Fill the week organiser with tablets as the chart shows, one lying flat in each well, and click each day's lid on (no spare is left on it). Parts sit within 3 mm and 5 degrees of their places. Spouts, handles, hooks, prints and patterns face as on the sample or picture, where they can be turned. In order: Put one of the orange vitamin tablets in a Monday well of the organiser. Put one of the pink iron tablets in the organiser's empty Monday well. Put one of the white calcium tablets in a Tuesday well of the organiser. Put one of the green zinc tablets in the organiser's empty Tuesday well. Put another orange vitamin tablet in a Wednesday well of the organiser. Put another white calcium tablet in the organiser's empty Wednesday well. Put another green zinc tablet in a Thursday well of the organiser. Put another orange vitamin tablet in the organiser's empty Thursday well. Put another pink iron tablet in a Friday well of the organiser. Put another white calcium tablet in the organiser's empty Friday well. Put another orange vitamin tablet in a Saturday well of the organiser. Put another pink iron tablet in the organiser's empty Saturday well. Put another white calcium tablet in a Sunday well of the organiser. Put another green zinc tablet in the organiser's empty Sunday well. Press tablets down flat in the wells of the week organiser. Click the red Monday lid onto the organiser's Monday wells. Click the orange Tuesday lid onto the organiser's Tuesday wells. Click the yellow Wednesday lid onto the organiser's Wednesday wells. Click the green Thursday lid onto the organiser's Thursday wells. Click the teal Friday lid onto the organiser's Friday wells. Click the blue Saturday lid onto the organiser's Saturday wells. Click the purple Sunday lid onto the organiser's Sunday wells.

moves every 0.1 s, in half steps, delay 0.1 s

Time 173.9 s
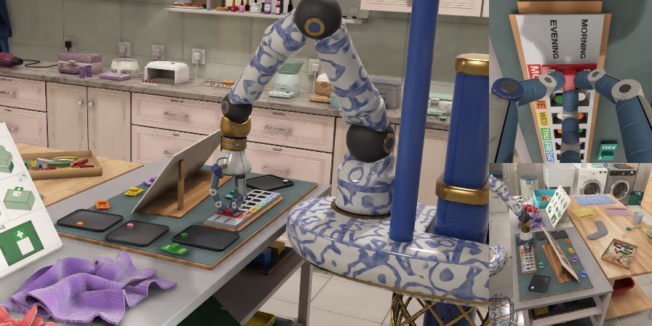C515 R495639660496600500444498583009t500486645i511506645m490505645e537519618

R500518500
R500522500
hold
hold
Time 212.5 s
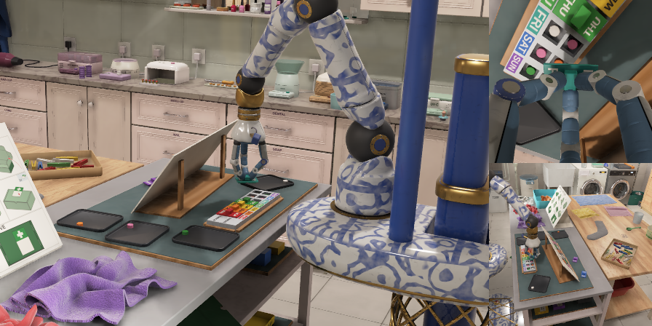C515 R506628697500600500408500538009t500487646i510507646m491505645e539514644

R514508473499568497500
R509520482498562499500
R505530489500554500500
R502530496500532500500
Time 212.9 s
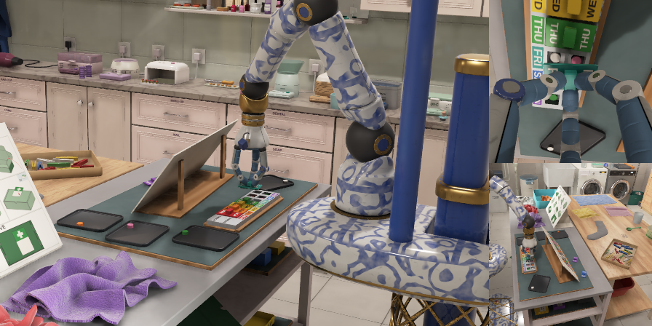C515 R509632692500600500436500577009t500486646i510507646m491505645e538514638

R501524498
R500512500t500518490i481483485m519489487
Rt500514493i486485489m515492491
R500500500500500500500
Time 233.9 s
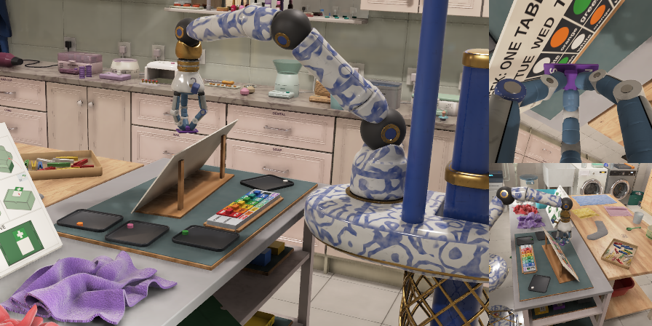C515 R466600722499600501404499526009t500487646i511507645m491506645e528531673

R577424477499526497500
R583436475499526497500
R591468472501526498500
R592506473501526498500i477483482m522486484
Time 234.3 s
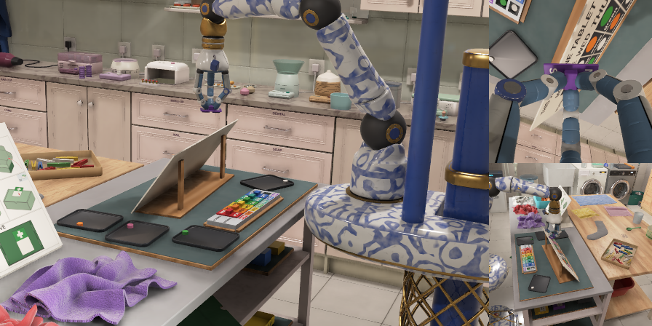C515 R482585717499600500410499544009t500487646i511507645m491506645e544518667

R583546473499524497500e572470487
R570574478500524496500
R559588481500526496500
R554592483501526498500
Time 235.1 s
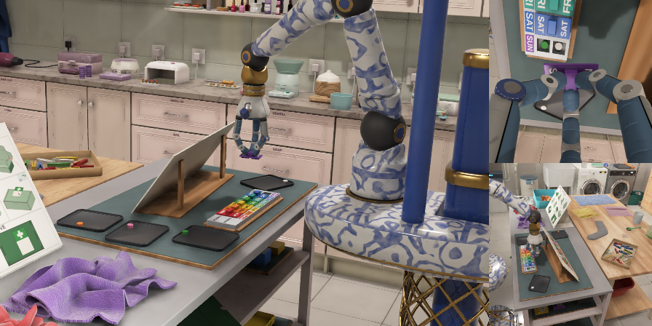C515 R510617708500600500433500574009t500487646i511507645m491506645e561511662

R530578491500520500500
R519562494500514500500
R511544497
R504530497500502500500
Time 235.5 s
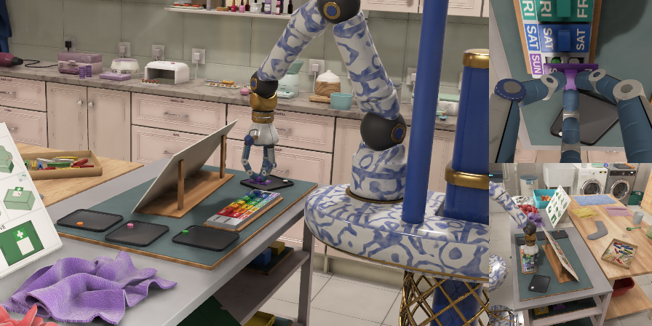C515 R516633707500600500443500582009t500487646i511507645m491506645e554514661

R500516500
hold
Rt501520488i478481481m520486485
hold
hold
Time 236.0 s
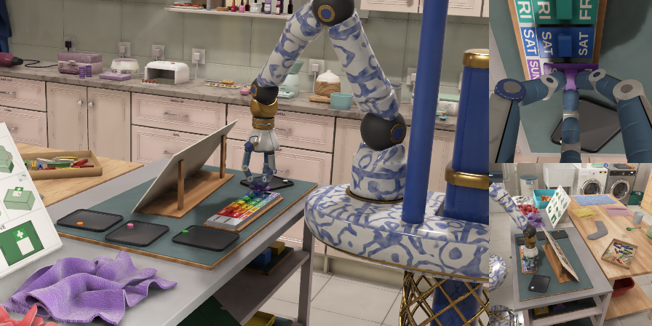C515 R516636707500600500443500582009t500487646i511507645m491506645e551516661

R505504498
R510508498
R507510499
R503508499t501520488m520487486
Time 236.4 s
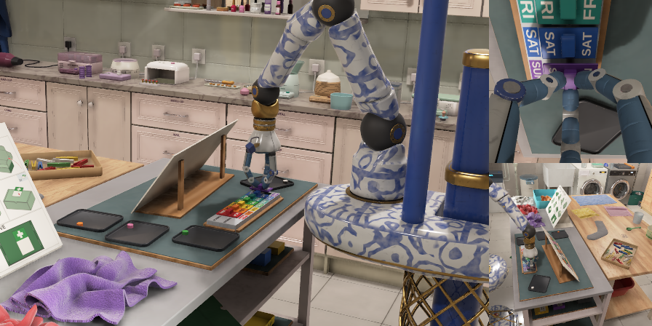C515 R517637707500600500443500582009t500487646i512506645m491505645e551516661

R501508498
R500506500
R500506500
R500508500t501521487m519488486
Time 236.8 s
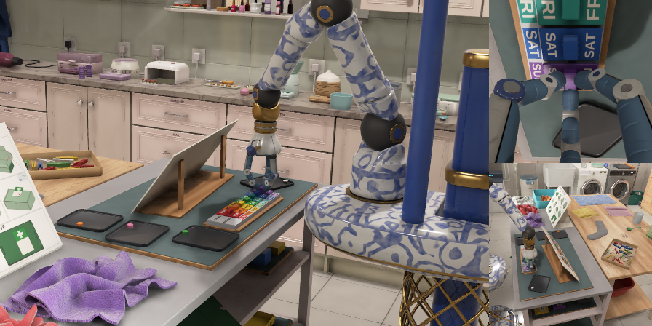C515 R517639706500600500443500582009t500486646i512506645m491505645e550516662

R500508500
R500510500t501521488m519488487
R500514500
R500516500500500500500
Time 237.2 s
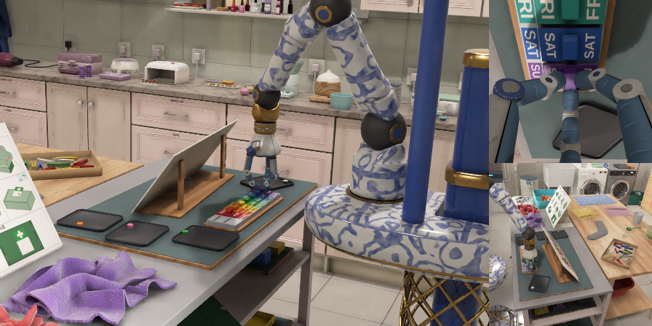C515 R517639707500600500443500582009t500486646i512506645m491505645e549516662

R500520500t500520489i476487483m523487482
R498522499
R498520499
hold
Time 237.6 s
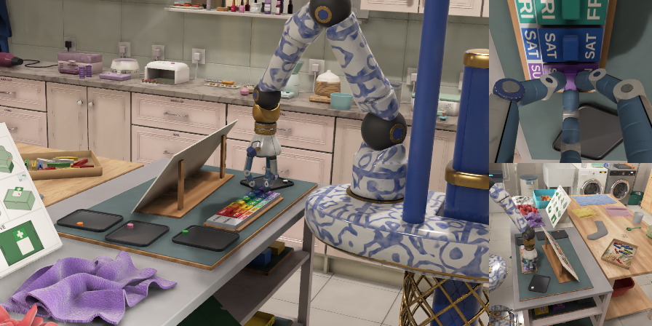C515 R518640707500600500443500582008t500487645i511507645m491506645e549516662

hold
R498512499t500510495i487493493m512493492
R498506499t500499500i499500500m501500500
R500504500i501500500m499500500
R500502500t500499500i501501500m499501500
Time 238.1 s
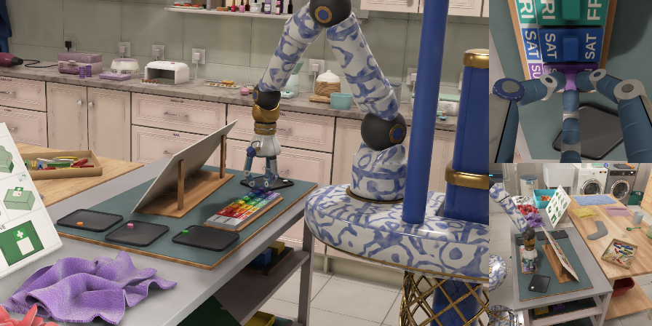C515 R518639707500600500443500582009t500487645i512507645m491506645e549516662

R500500500t500498500i502501500m498501500
R500498500t500498500i502501500m498501500
R500484500t500490501i509505501m489506501
R500462496t500483501i513507501m485508501
R503436481t500486501i513507501m485508501e562474485
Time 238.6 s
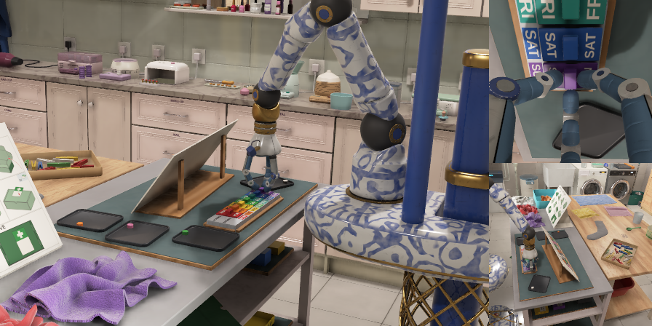C515 R517638707500600500443500582020t500481646i516509645m486508645e550516662

R504420466e587468484
R506422458e597468500
R508434459501500498500e588474512
R508442459e565488486
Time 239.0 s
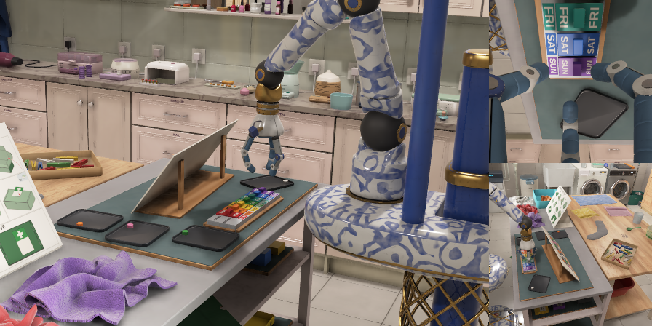C515 R518623700499600500443499582049t500467647i528516646m472516646e568509660

R506446458
R504450462
R503462472
R501476485
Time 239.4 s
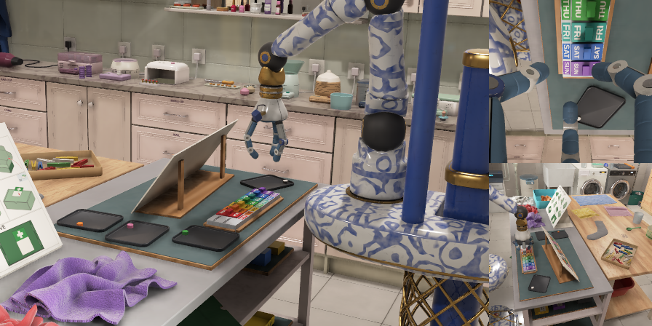C515 R519611692499600500443499582050t500467647i529516646m472516646e579509653

hold
R501498498
hold
hold
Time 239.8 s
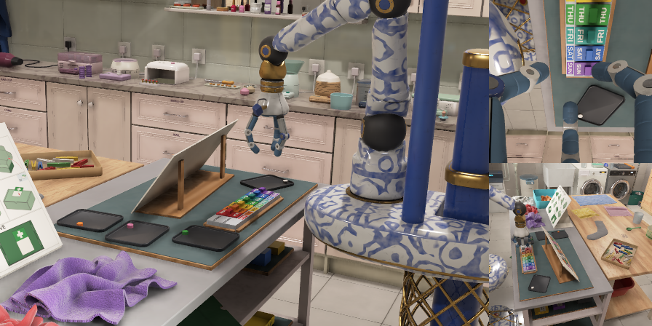C515 R519608690500600500443500582050t500467647i529516646m472516646e580510649

hold
hold
hold
hold
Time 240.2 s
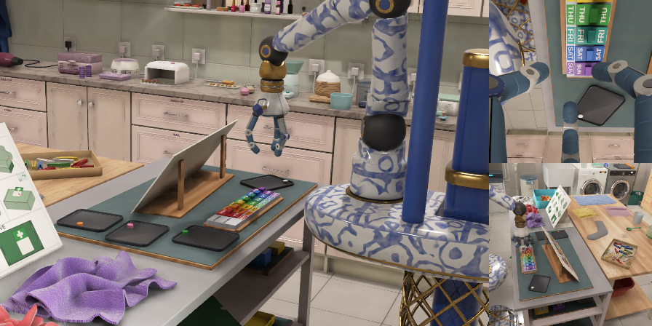C515 R519608690500600500443500582050t500467647i529516646m472516646e580510649

hold
hold
hold
hold
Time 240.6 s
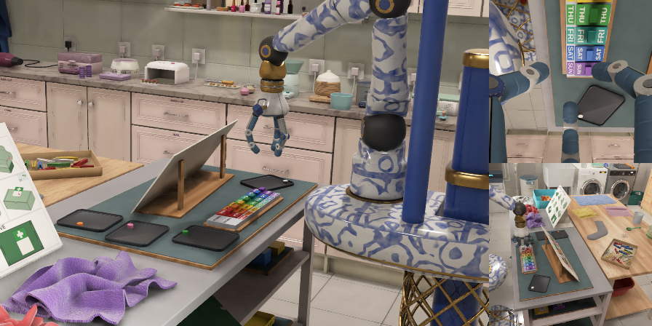C515 R519608690500600500443500582050t500467647i529516646m472516646e580510649

done
